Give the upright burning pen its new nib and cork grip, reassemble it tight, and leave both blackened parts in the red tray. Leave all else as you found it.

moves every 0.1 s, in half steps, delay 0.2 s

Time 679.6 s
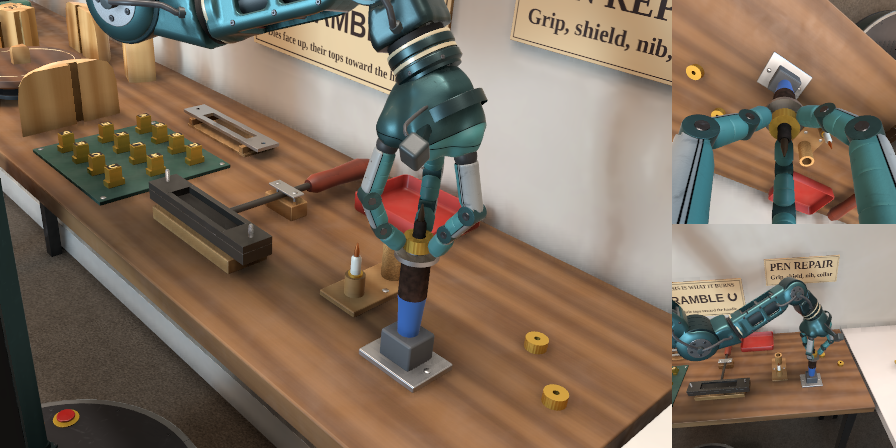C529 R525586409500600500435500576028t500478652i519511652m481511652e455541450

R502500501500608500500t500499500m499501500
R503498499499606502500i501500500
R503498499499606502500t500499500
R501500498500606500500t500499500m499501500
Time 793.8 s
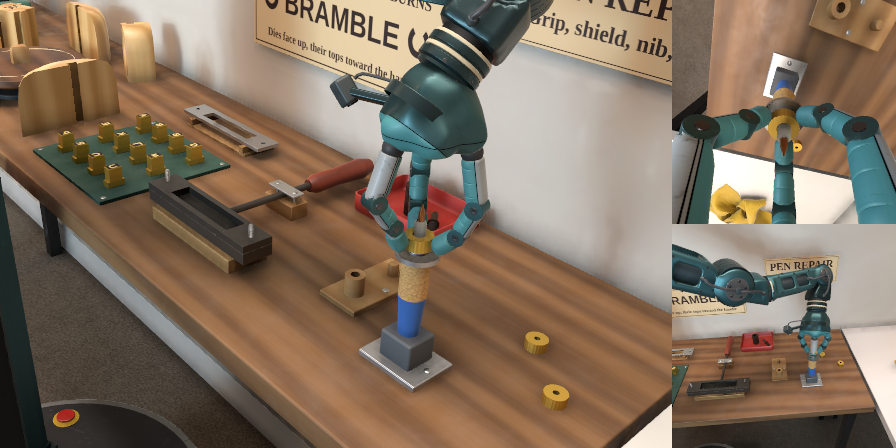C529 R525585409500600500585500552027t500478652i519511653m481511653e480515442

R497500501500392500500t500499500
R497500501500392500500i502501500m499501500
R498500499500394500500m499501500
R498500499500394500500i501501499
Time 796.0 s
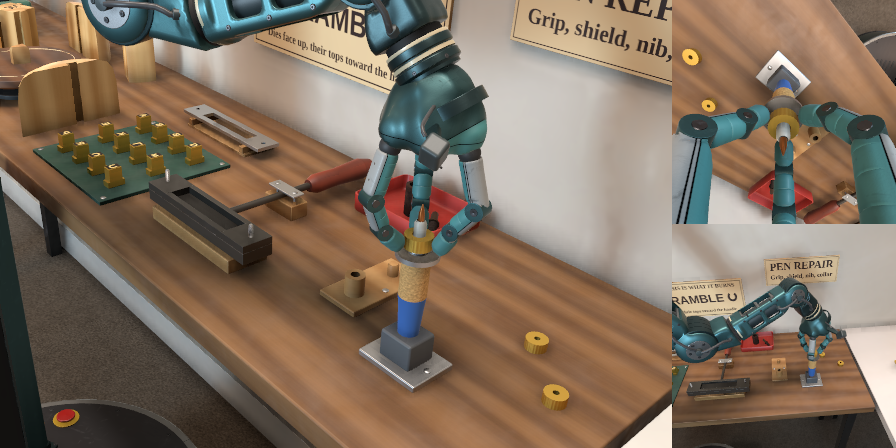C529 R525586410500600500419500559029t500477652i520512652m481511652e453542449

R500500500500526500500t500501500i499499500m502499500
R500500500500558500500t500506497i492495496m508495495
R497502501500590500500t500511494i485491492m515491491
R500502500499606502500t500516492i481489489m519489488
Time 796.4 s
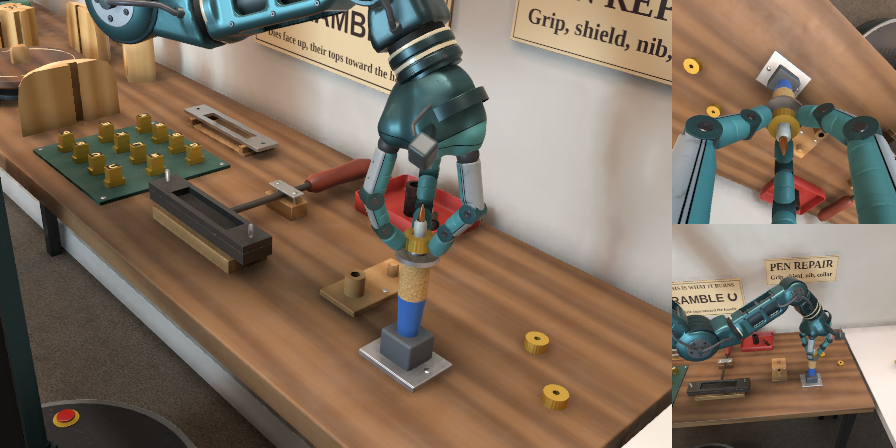C529 R525585410500600501428499570026t500478653i519511653m482510653e454542449

R500500500499608502500t500515493i483490490m518490490
R500498500497608501500
R500498500498608499500
R500500500500608500500
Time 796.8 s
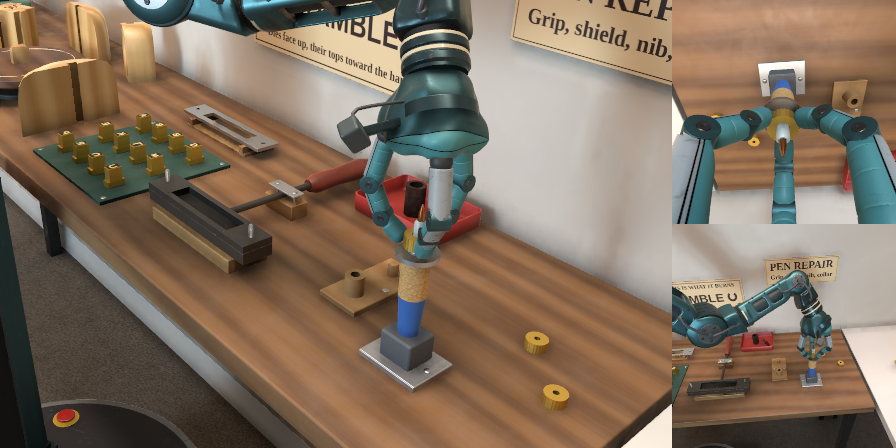C529 R525586410500600501496499600023t500479652i517510651m484509652e461537450

R500498500500606500500
R500498500499602502500
R500500500499598502500
R498498499500568500500
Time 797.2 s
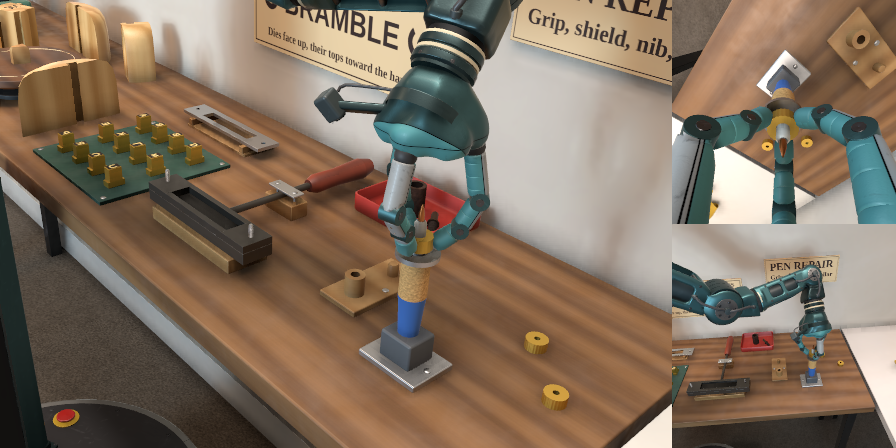C529 R525586410500600500567500574023t500479652i517510651m484510652e473526446

hold
hold
R497498501502500501500
hold
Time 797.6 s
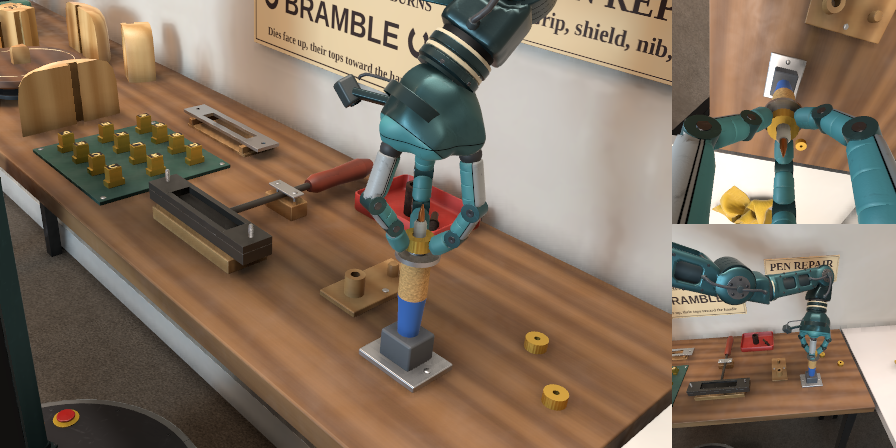C529 R525586410500600500590500543023t500480652i517510651m484510652e481514441

hold
Rt500512495i486492493m515490492
R497500501500496500500t500505498i494496497m507496497
R497500501500486500500t500499500i501500500m499500500
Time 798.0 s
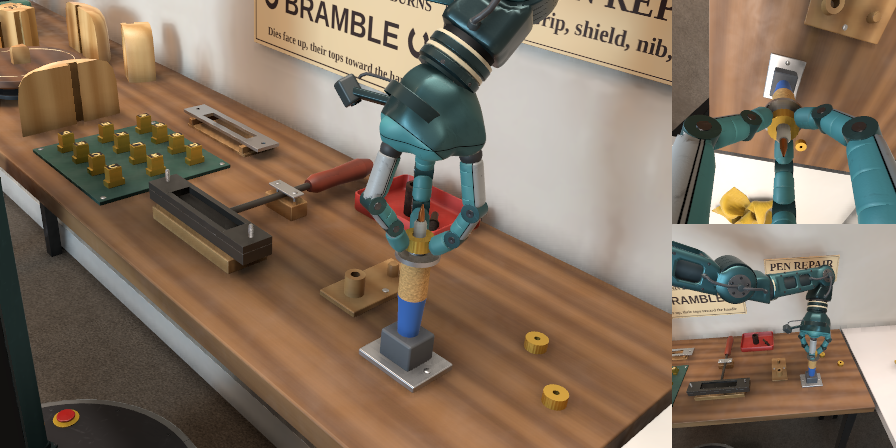C529 R525586410500600501591500542023t500480652i517510651m483510652e481513441

R497500501500470500500
R499500502500438500500t500498500i501501500m499501500
R500500500500410500500t500498500i502501500m499501500
R500500500500396500500t500498500
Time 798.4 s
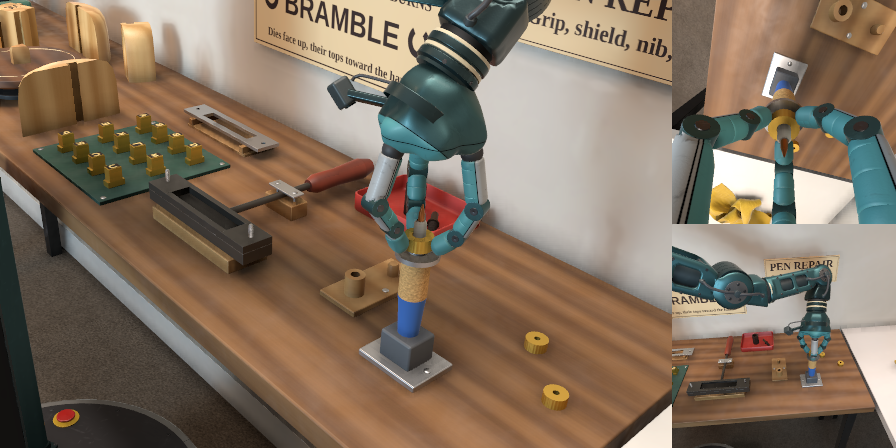C529 R525586410500600501583500556027t500478652i518511652m481511653e480516442

R499500502500392500500
R497500501500392500500i501501500m498501500
R498500499501394498500t500499500
R498500499501394498500i501501500
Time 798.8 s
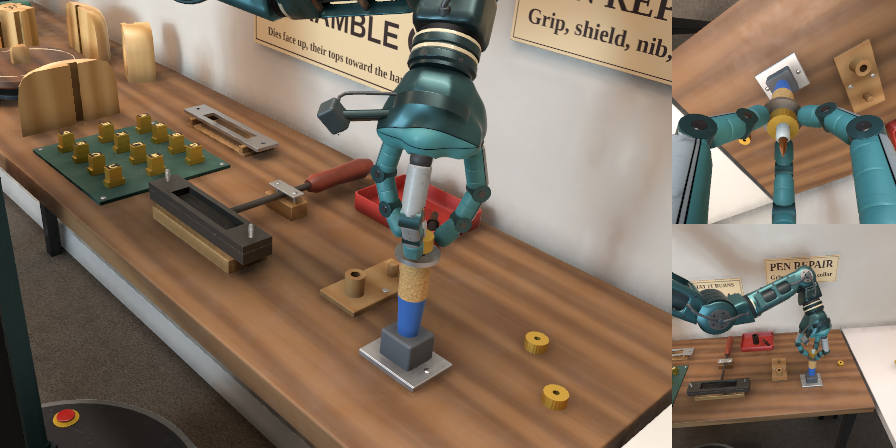C529 R525586410499600501522499598030t500476652i520512652m480511653e469531448

R498500499501394498500m499501500
R498500499500392500500
R500500500498400499500
R501500498499436497500
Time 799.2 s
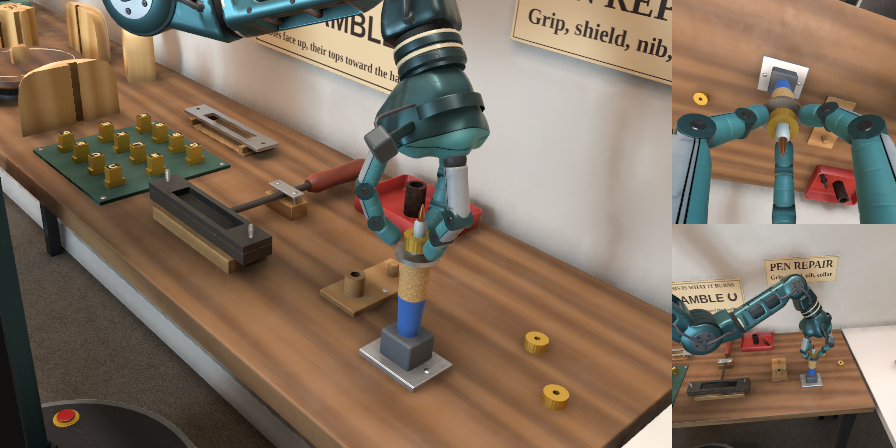C529 R525586410499600501447499585033t500475652i521512652m479512653e457540450

hold
hold
hold
Rt500504501i497498501m505497500
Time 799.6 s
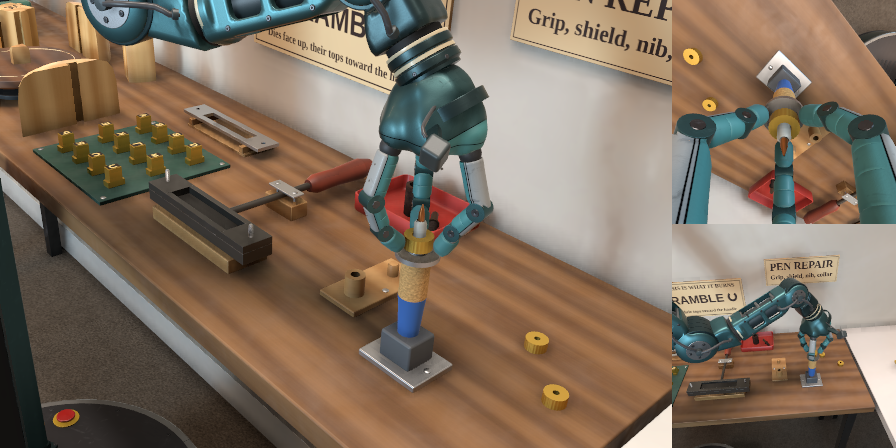C529 R525586410500600500419500558033t500475652i521512652m478512653e453542449

hold
Rt500504500i496498500
R500500500499504502500t500506500i495497500m505497500
R500500500499514502500t500504498i495497498m505497498
R499500502500528500500t500510496i488493494m512493494
